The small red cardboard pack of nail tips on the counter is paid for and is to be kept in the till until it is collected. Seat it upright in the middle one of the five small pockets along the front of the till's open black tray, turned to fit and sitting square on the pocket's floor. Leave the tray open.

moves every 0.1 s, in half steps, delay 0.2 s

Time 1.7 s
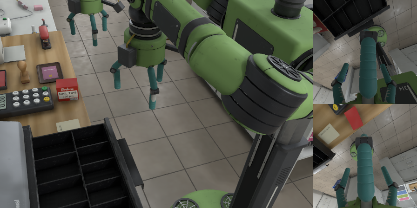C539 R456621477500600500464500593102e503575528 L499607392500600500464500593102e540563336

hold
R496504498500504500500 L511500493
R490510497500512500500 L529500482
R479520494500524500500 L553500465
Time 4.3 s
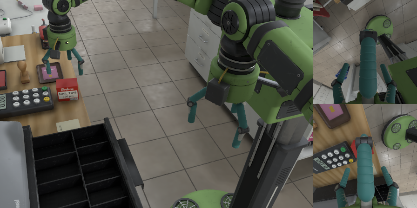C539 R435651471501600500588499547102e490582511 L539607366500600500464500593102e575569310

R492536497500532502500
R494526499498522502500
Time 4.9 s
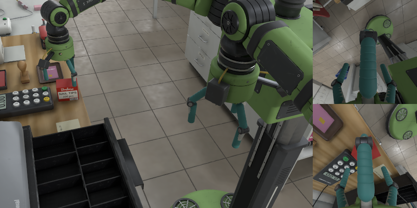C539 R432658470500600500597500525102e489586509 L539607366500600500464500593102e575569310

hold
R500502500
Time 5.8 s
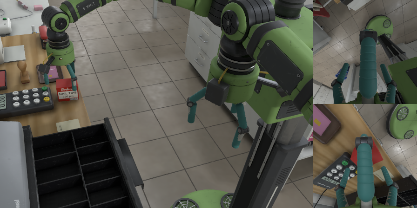C539 R432663471500600499597500524102e488588509 L539607367500600500464500593102e575569310

R500500500500500500460
R500500500500500500460
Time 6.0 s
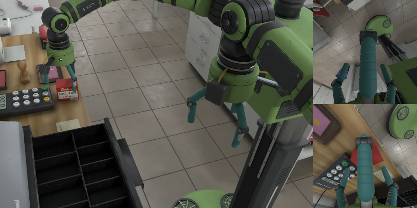C539 R432663470500600499597500524102e488588509 L539607366500600500464500593102e575569310

R500500500500500500460
R500500500500500500472
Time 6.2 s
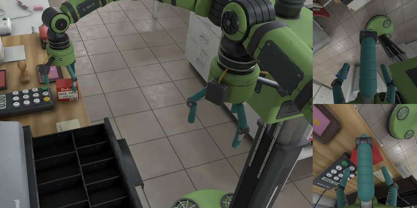C539 R432663470500600499597500524091e488588509 L539607366500600500464500593102e575569310

hold
hold
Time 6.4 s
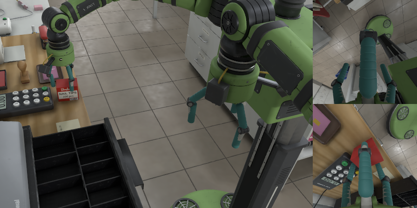C539 R432663470500600499597500524059e488588509 L539607366500600500464500593102e575569310

R500502502500500500492
hold
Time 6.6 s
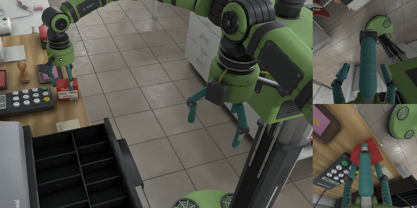C539 R432663470500600499597500524058e488588509 L539607366500600500464500593102e575569310

hold
R502480498e500486500
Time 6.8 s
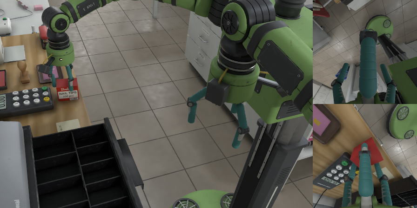C539 R432663470500600499597500524058e488588509 L539607366500600500464500593102e575569310

R503456494e502470500
R508420477500498500500e504460500
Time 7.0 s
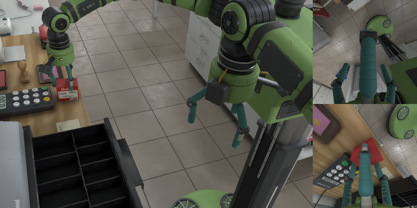C539 R433662470500600500597500524058e488588509 L539607366500600500464500593102e575569310

R517400460e506452496
R529400435500496500504
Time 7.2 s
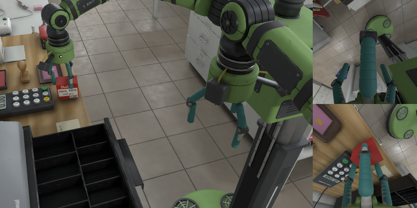C539 R433657470500600499597500524058e489584509 L538607367500600500464500593102e575569310

R539416414500496500500
R546444398502496500500
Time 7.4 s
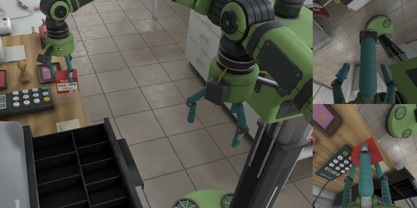C539 R436646463500600499597500525058e489580508 L539607367500600500464500593102e575569310

R551468387502496500500
R553486383500496498500
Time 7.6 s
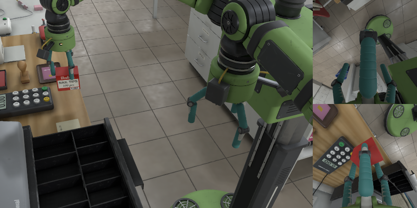C539 R439642456499600500596501526058e488577505 L539607367500600500464500593102e575569310

R554496381500496498500
R556500381500496498500
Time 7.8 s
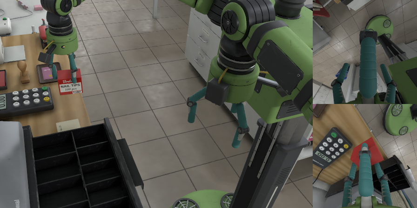C539 R443640446500600500596500527058e487575500 L539607366500600500464500593102e575569310

R556500381500494500500e490486423
R554500379
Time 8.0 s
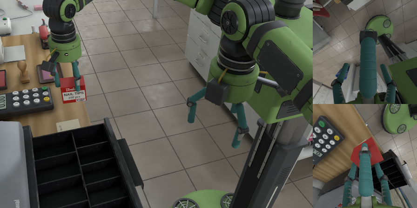C539 R448640436500600501596500529058e485575494 L539607366500600500464500593102e575569310

R554500379498494500500
R554500379
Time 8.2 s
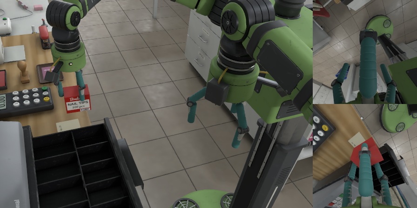C539 R452640425500600501595500530058e484574486 L539607367500600500464500593102e575569310

R554500381500496500500
R554500381500496500500
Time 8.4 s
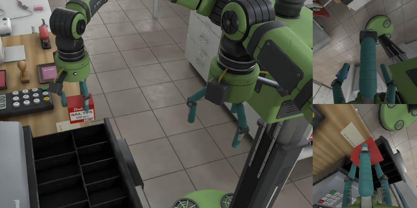C539 R458640412500600500595500532058e484573478 L539607366500600500464500593102e575569310

R554500381500496500500
R554502381498496500500
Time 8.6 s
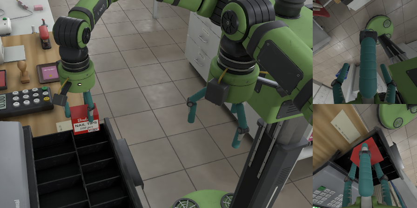C539 R462640404500600501595499533058e485574469 L539607367500600500464500593102e575569310

R555506385498496500500
R546512402
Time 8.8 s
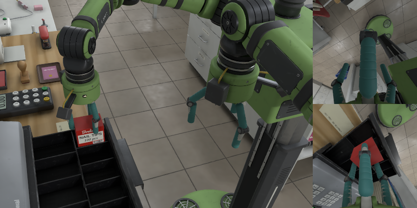C539 R466640394500600501594499534058e486575460 L539607366500600500464500593102e575569310

R534516425
R520514454
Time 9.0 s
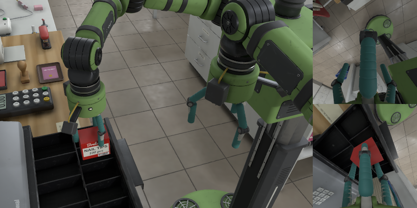C539 R472641383501600501594499535058e489576451 L539607366500600500464500593102e575569310

R512512477
R503506492
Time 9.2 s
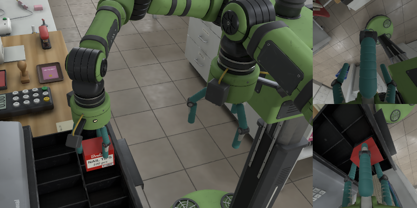C539 R473643379500600501594499535058e491578446 L539607366500600500464500593102e575569310

hold
R500500498
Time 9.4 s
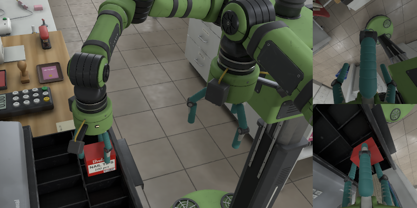C539 R474643378500600500594500535058e491578445 L539607366500600500464500593102e575569310

hold
hold
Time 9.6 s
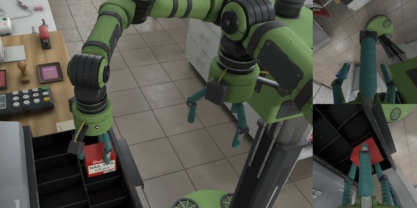C539 R473643378500600500594500535058e491578445 L539607367500600500464500593102e575569310

hold
hold
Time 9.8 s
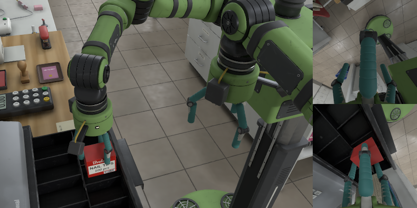C539 R474643378500600500594500535058e491578445 L539607366500600500464500593102e575569310

R498508502500498502500
R498516502
R498530502
R498540500
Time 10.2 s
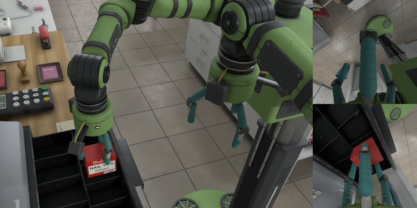C539 R473644378500600500594500535058e491579445 L539607366500600500464500593102e575569310

R498546500e499520492
R500546500e500518494
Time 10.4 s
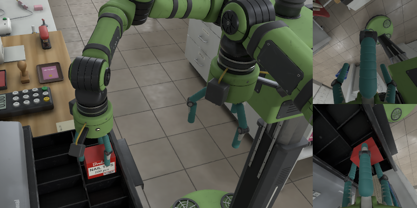C539 R473647378500600500593500536058e491580445 L539607366500600500464500593102e575569310

R500540500
R500534502
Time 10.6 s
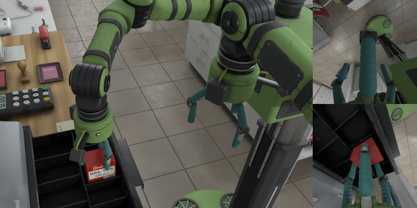C539 R473651378500600500593500536058e491582444 L539607366500600500464500593102e575569310

R500524500
R500516500
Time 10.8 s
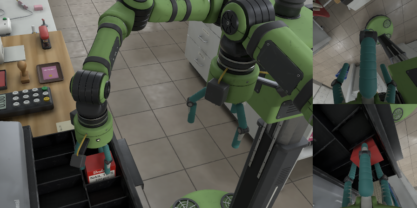C539 R473655378500600500593500536058e491584444 L539607366500600500464500593102e575569310

hold
R500504500
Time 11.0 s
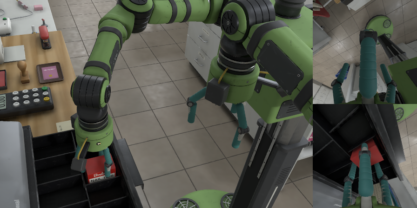C539 R473656378500600500593500536058e491584444 L539607366500600500464500593102e575569310

hold
hold
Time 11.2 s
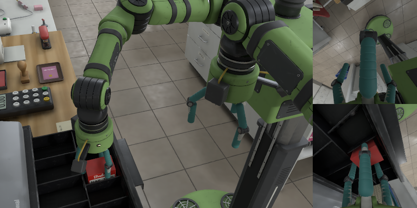C539 R473657378500600500593500536058e491585444 L539607367500600500464500593102e575569310

R500502500500500500522
hold
hold
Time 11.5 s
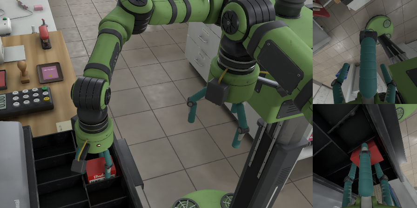C539 R473657378500600500593500536058e491585444 L539607367500600500464500593102e575569310

hold
hold
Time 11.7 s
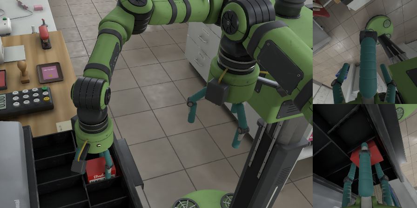C539 R473657378500600500593500536078e490585444 L539607366500600500464500593102e575569310

hold
R500486500500500500520
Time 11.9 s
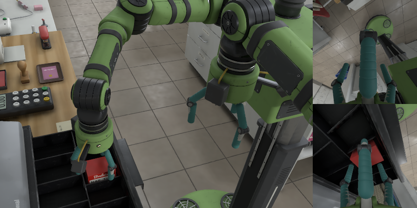C539 R473657378500600500593500536080e490585444 L539607366500600500464500593102e575569310

R500464500
R500430500
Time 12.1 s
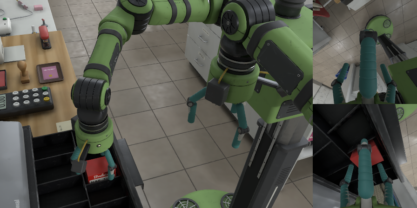C539 R473657378500600500593500536083e490585444 L539607366500600500464500593102e575569310

R500400500
R500388500
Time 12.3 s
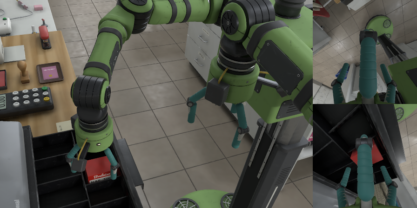C539 R473652378500600500593500536100e491582445 L539607366500600500464500593102e575569310

R502400500
R502428500
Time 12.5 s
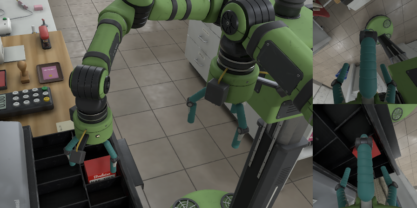C539 R473645378499600500593501536100e491577445 L539607366500600500464500593102e575569310

R500458500
R500482500
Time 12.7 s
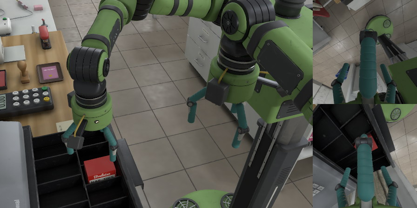C539 R473636378499600500593501536100e492573446 L539607367500600500464500593102e575569310

hold
hold
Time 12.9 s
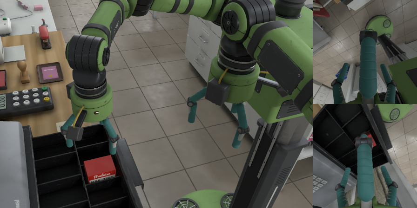C539 R473633378500600500593500536100e492572445 L539607366500600500464500593102e575569310

R500500500
hold
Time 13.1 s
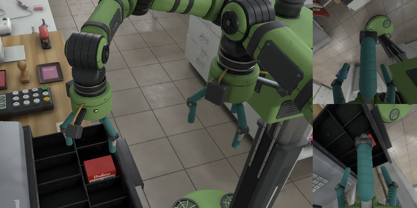C539 R473632378500600500593500536100e492572445 L539607366500600500464500593102e575569310

hold
hold
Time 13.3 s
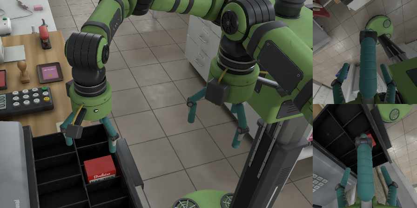C539 R473632378500600500593500536100e492572445 L539607366500600500464500593102e575569310

hold
hold
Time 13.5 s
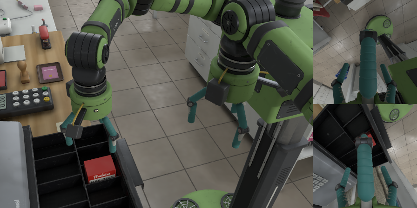C539 R473632378500600500593500536100e492572445 L539607366500600500464500593102e575569310

hold
hold
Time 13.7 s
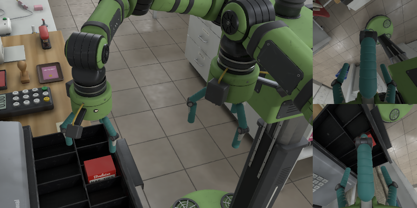C539 R473632378500600500593500536100e492572445 L539607366500600500464500593102e575569310

done
